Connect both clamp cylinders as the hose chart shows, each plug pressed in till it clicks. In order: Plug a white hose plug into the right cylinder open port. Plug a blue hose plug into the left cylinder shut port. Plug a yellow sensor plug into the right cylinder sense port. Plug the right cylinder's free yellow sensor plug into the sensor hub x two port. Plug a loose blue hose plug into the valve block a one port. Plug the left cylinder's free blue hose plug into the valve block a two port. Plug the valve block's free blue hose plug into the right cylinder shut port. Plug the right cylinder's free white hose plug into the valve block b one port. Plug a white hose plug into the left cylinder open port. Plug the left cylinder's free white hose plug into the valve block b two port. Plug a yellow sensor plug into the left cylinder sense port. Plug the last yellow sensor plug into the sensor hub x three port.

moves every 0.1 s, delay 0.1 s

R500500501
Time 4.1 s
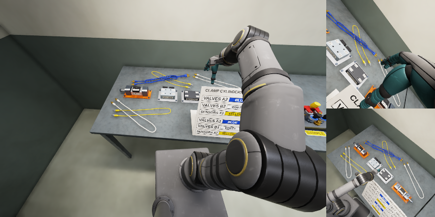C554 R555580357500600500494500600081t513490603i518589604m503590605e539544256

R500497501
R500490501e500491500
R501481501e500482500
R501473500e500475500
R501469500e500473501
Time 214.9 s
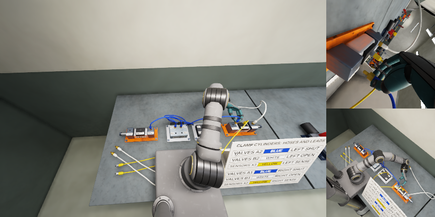C555 R615649329505528404600500506008t514528604i521549605m505548605e553586317

R500500500i499492497m499492496
Rt499518493i499490497m499491496
Rt498515495i499492498m500492497
Ri499492497
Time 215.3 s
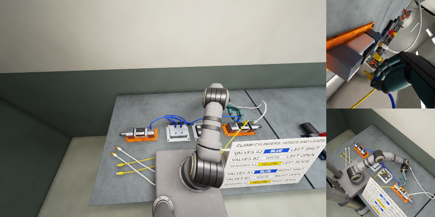C555 R615649329505529404600500506008t514528604i520550605m505548605e553586317

Rt498516494m500492496
Rt498516494i499493497
hold
hold
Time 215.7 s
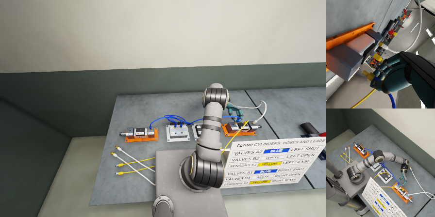C555 R615649329505528404600500506008t513528605i520549605m506548605e553586317

Rt499517494
Rt499516495
hold
Rt499517494
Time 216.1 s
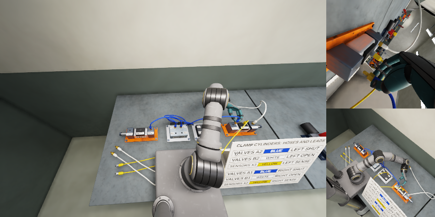C555 R615649329505528404600500506008t513528605i520549605m506548605e553586317

Rt499516494m499493497
hold
Rt500517494
hold
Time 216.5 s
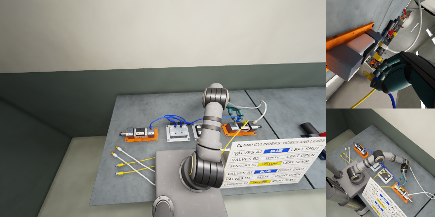C555 R615649329505529404600500506008t513528605i520549605m505548605e553586317

Rt500516495
Rt500517494m500492496
Rt499516494
hold
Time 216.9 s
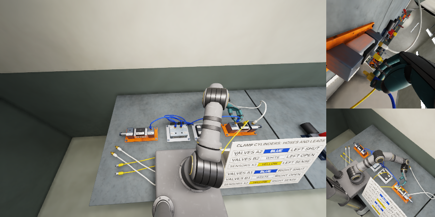C555 R615649329505529404600500506008t513528605i520549605m505548605e553586317

Rt499517493
Rt499516495m499493497
hold
Rt499517494m499492496
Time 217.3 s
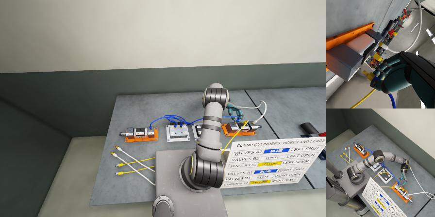C555 R615649329505529404600500506008t514528605i520549605m506548605e553586317

Rt499516494m499493496
hold
Rt500517493m500492496
Rt499516494m500493497
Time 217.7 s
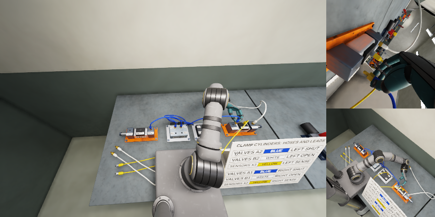C555 R615649329505529404600500506008t513528605i520549605m505548605e553586317

hold
Rt500517494i498493497m499492497
Rt499516495m499493497
hold
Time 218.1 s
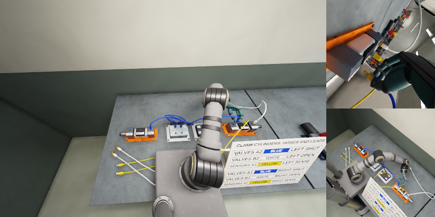C555 R615649329505528404600500506008t514528604i520549605m505548605e553586317

Rt500517494m500492496
Rt499516494m500493496
Ri499493498
Rt499517494i499492498
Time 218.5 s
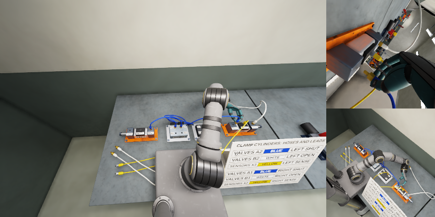C555 R615649329505529404600500506008t514528605i520549605m505548605e553586317

Rt499515494m500493497
Rt499516494
hold
Ri499493497
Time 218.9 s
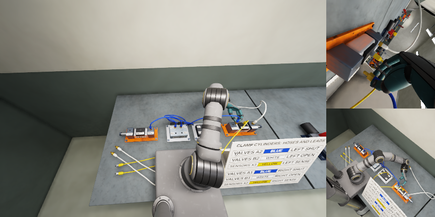C555 R615649329505529404600500506008t514528605i520549605m505548605e553586317

hold
Rt499515495
Rt499517494m499492496
Rt499515495
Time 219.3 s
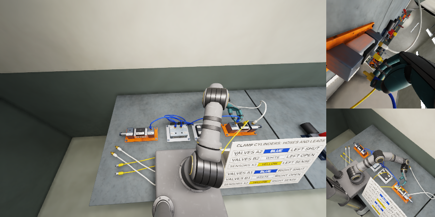C555 R615649329505528404600500506008t514528605i520549605m505548605e553586317

Rm500493497
Rt499517494m500492497
Rt499516494m500493497
hold
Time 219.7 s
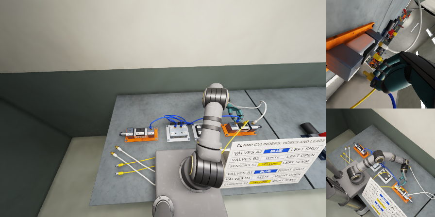C555 R615649329505528404600500506008t513528605i520549605m505548605e553586317

Rt499517494i498493497
Rt499516494
hold
Rt500517494
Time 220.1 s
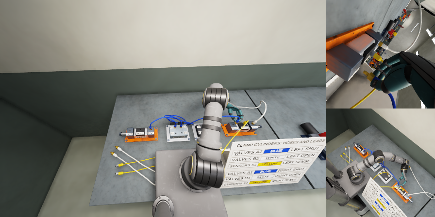C555 R615649329505529404600500506008t513528605i520549605m505548605e553586317

Rt499515495
hold
Rt499517494m500492496
Rt499516495i499493498m500493497
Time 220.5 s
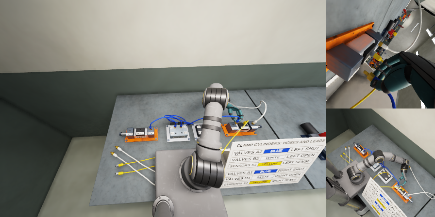C555 R615649329505529404600500506008t514528605i520549605m505548605e553586317

hold
Rt499517494
Rt499516494m499493496
hold
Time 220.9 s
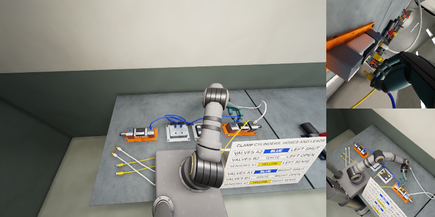C555 R615649329505529404600500506008t514528605i520549605m506548605e553586317

Rm499492496
Rt499515494
hold
Rt499516494i499492497
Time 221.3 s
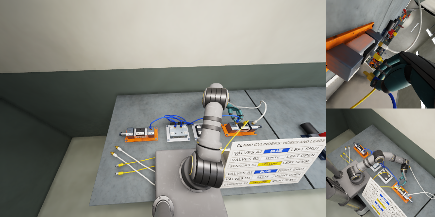C555 R615649329505529404600500506008t514528605i520549605m505548605e553586317

Rt499515495m500493497
hold
Rt499517494m499492496
Rt499516495i498494498m499493497
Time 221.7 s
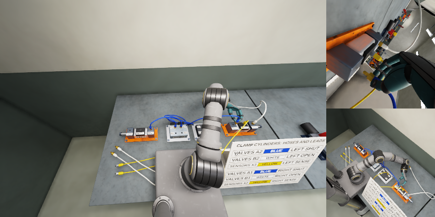C555 R615649329505528404600500506008t514528605i521549605m506548605e553586317

hold
Rt500517494i498493497m500492496
Rt499515494m500493496
Rt499516494m499492496
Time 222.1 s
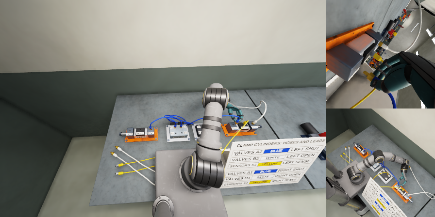C555 R615649329505529404600500506008t514528605i520549605m505548605e553586317

Rm499493497
hold
hold
Rt500518493i499492497m499492496
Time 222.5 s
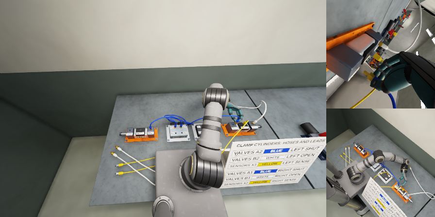C555 R615649329505529404600500506008t514528605i520549605m505548605e553586317

Rt499516495i499493498m499493497
hold
Rt499516494
Rt499515494
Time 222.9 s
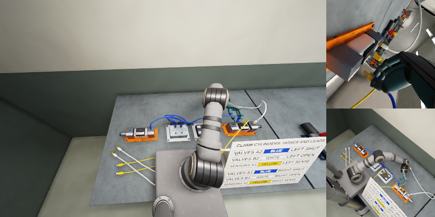C555 R615649329505529404600500506008t514528605i520549605m504548605e553586317

hold
hold
hold
Rt499516494i499492497m500492496
